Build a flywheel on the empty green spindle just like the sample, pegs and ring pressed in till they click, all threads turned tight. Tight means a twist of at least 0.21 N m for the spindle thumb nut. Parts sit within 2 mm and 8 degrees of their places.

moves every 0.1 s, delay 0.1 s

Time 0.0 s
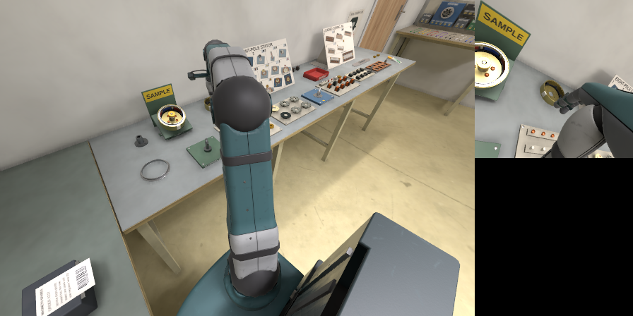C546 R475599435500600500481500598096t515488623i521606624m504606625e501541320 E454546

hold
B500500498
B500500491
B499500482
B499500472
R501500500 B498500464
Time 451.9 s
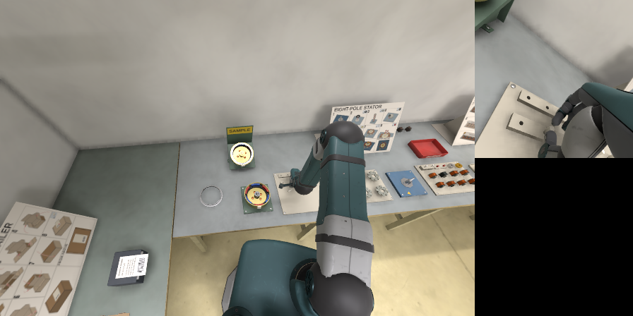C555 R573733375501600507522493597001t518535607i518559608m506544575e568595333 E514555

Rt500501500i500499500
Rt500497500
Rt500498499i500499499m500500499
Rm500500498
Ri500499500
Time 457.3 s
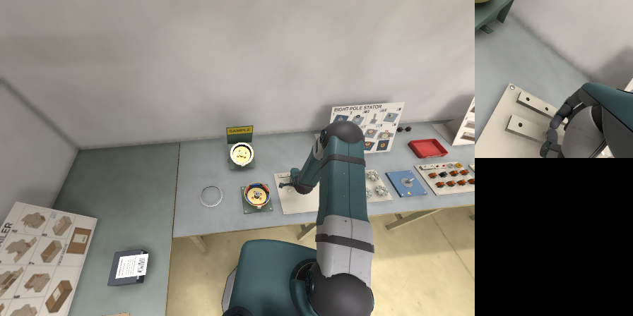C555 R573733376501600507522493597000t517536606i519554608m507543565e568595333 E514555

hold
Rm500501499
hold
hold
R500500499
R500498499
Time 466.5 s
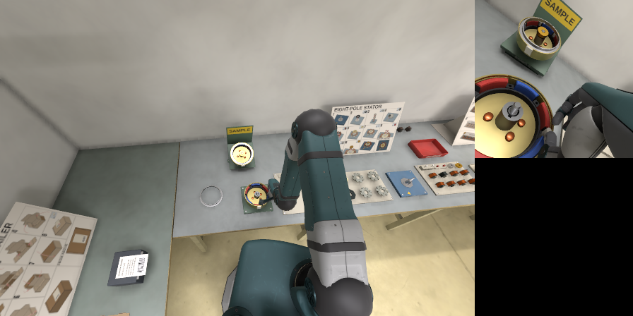C555 R540722354493600506506495600006t517532606i518561608m506544572e546583331 E514555

R498482499497494496500
R497483498496493495500m500499501
R498486499497494496500
R499491499498496497500
hold
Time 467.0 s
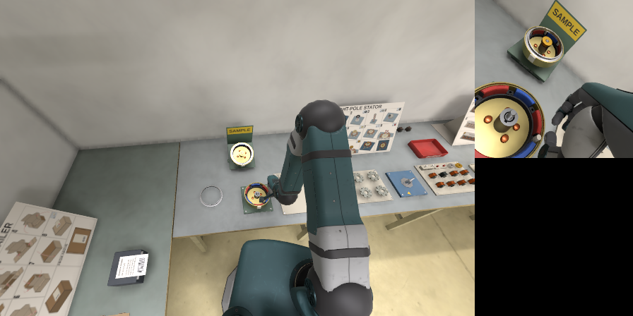C555 R540714353499600501496499600005t517532606i518561608m507544574e545573326 E514555

R499499500499499499500
hold
R500499500500500500500
hold
R500500500
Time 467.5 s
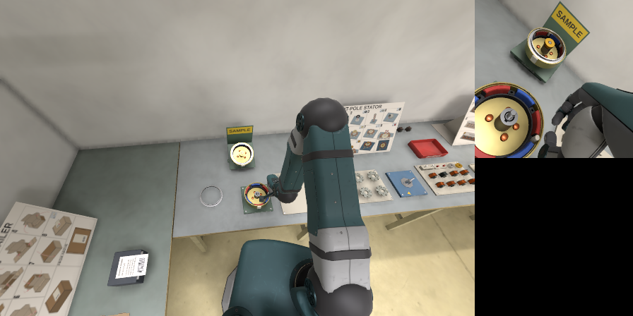C555 R539713353500600500494500600005t517532606i518561608m507543574e545572326 E514555

Rt504502501i499503502m500500501
Rt524513502i498520509m499502517
Rt541530495i500551507m497526544
Rt543546482i507571491m495578545
Rt523553470i507555484m499606509
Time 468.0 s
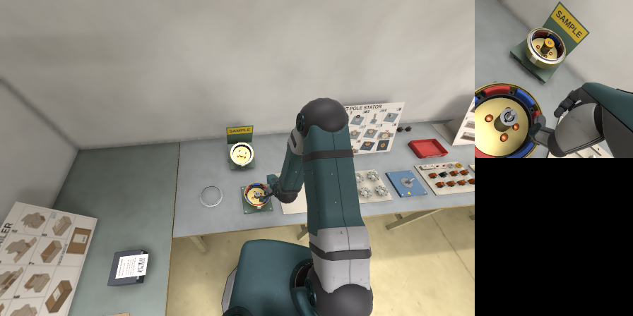C555 R539713353500600500494500600017t558557604i517610617m503569619e545572326 E514555

Rt498547470i508529484
Rt487530479i505509492
Rt489512491i502500501m501507494
Rt497494504i495478517m499484511
Rt496478512i491445527m499430519
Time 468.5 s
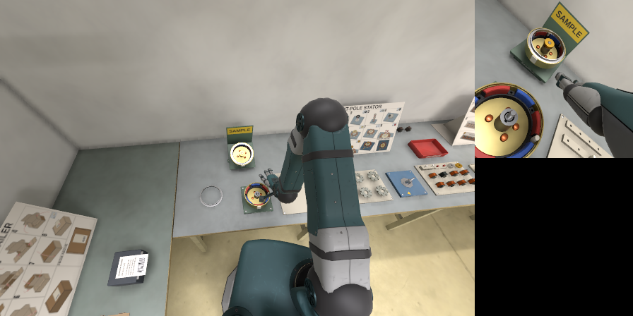C555 R539713353500600500494500600023t556602575i524634606m504647608e545572326 E514555

Rt487464513i492421520m501400487
Rt473456504i498431506m503417460
Rt472462496i501457496m502460456
Rt479475494i501485497m501491478
Rt490490496i500496499m500498493
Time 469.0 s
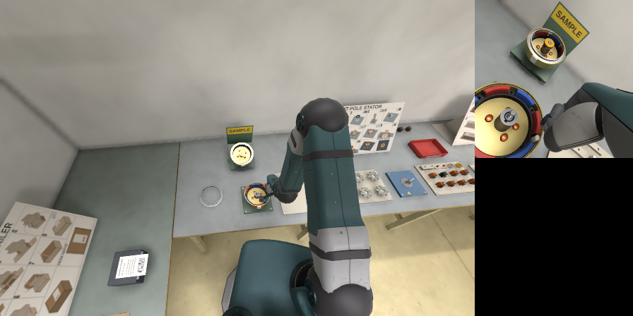C555 R539713353500600500494500600000t526550583i517550625m506544580e545572326 E514555

Rt497496499m500500495
R500504500t498498499
R501511499t498497499i500501501
R501514498i500499500
R500512499
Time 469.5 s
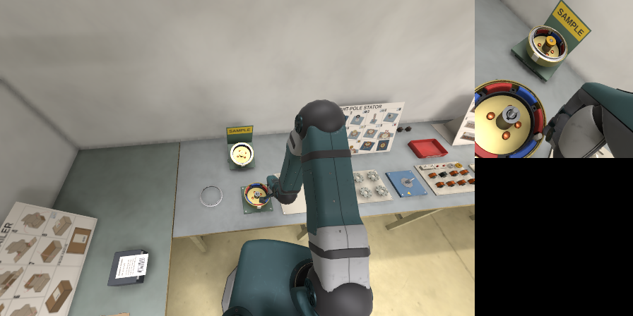C555 R540717353500600500494500600000t521545580i517549625m506544575e545576328 E514555

R500509499
R500506500
R501506499i500501500
R501507499
R502508499
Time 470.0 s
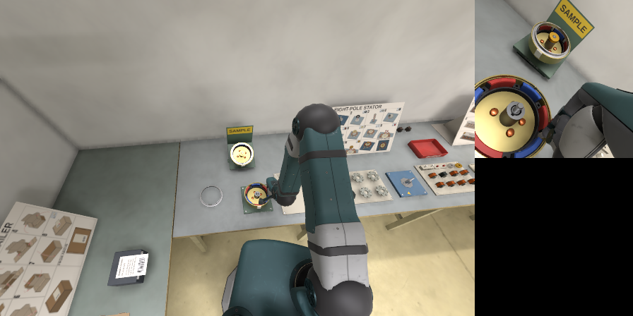C555 R539720353500600501494499600000t521544580i518544623m506544575e545579329 E514555

R503507499i499503501
R503507498499501500500
R502508497
R501508497i499504502
R500509498499499499500i499505502
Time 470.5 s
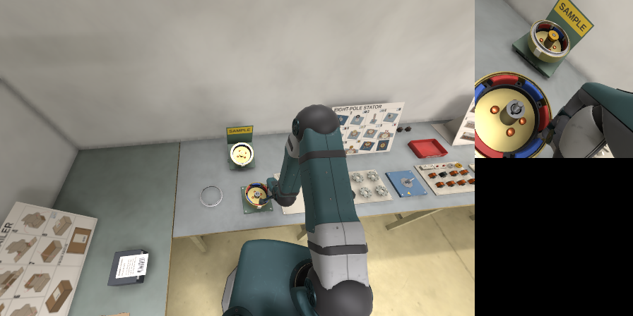C555 R540720353499600501495499600000t521543580i518544623m506544575e545580330 E514555

Ri499506502
R501510498i499507502
R502511499i498508503
hold
R502510497499500500500
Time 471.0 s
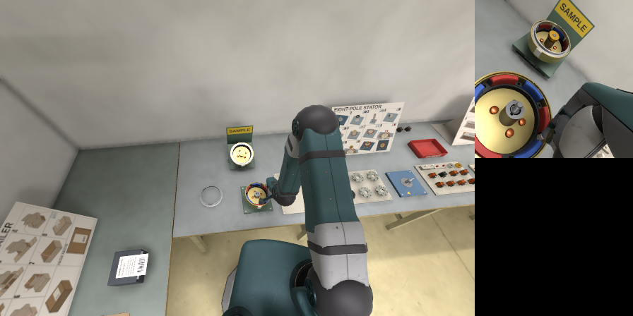C555 R540720354500600501495499600000t521544580i518543622m506544575e545580330 E514555

Ri498510504
hold
Ri498511504
Ri498513504
Ri497514504
R501508498i497515504
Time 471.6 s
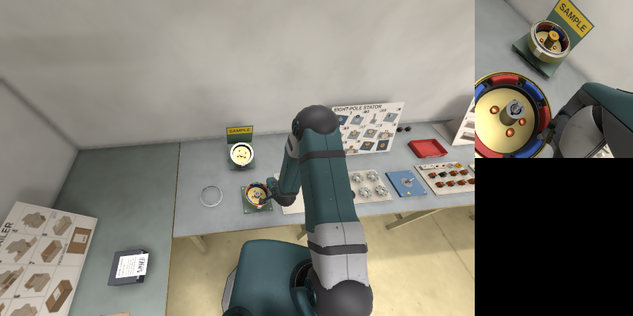C555 R540720354500600501495499600000t521544580i518544623m506544575e545580330 E514555

R500503498i497516504
R500499499
R500492499i498510502
R500486500
R501482500
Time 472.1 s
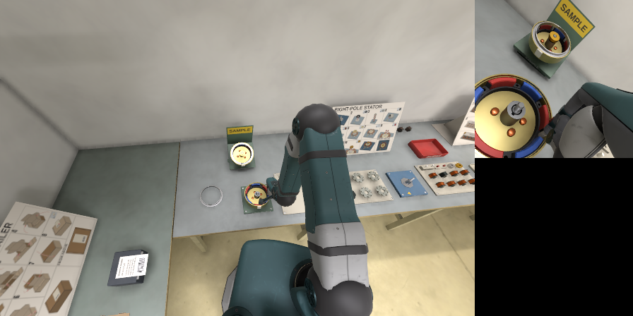C555 R539718352500600500494500600000t521544580i516555626m506544575e545576328 E514555

R500486501i501496499
R500493500i501493498
R500498500
Ri500498499
hold
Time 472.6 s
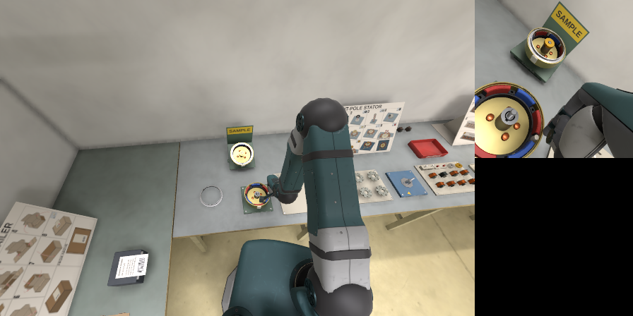C555 R539713353500600500494500600000t521544580i517547624m506544575e545572326 E514555

hold
R500509501i500502501
R500516501i500502501
R500516501
R500512501
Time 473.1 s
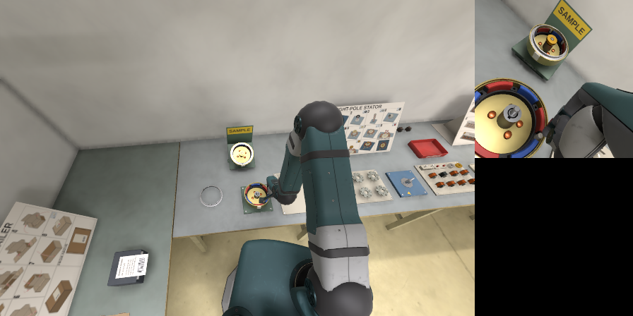C555 R539718353500600500494500600000t521544580i518547624m506544575e545577328 E514555

R500509500
R501508499
R502507500
R502507500i499501500
R502507499i499503501
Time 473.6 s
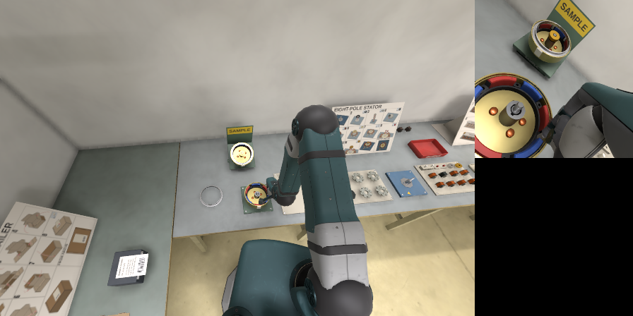C555 R540721354500600501495499600000t521544580i518545624m506544575e545580330 E514555

R501507498i499503501
R500508498
R500509499i499504501
Ri499505502
R501510498i499505502
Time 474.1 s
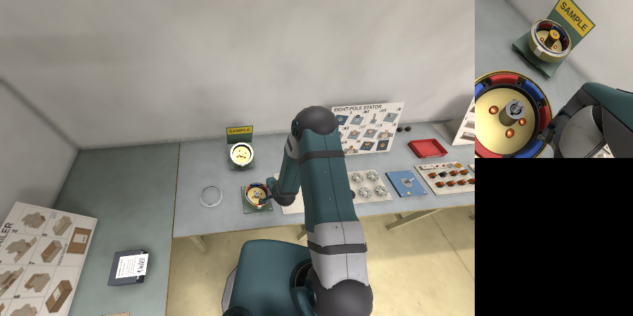C555 R540721354500600501495499600000t521544580i518544623m506544575e545581330 E514555

hold
Ri498507502
hold
hold
R500504497
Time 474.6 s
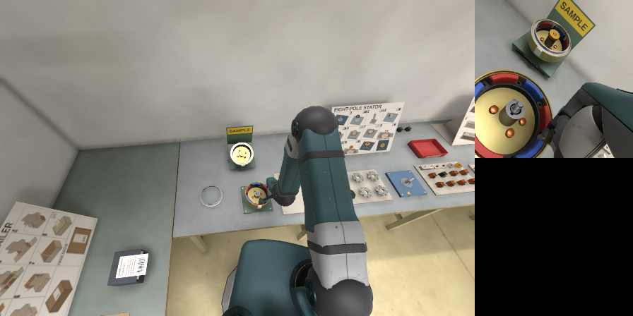C555 R540722355500600501495499600000t521544580i518545623m506544575e545581331 E514555

R500499497i498507502
R499494498i498508502
R499490498
R500483500i499505502
R500480500i500501500
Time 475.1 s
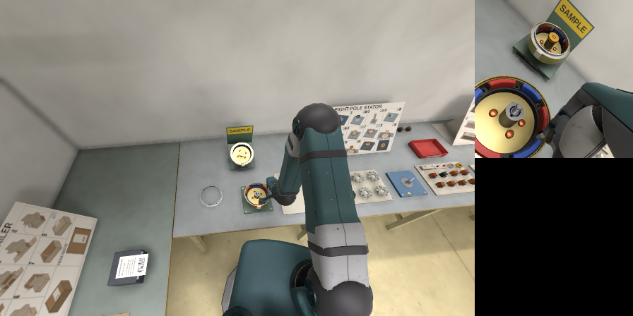C555 R539717353500600500494500600000t521544580i517549625m506544575e545576328 E514555

R500486501i500499500
R500494501
Ri500498499
Ri500499500
hold
